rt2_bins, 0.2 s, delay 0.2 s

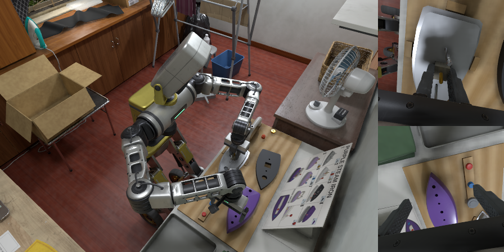R 489 -222 171, 0 0 -100, -100 2 0, 110. L 367 102 48, 0 0 -100, 100 -2 0, 24. Base. Camera 602 -630 1065, -39 56 -74, 82 57 0

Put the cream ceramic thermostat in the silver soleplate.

0 128 128 128 128 128 128 0 128 128 128 128 128 128 223 128 128 128
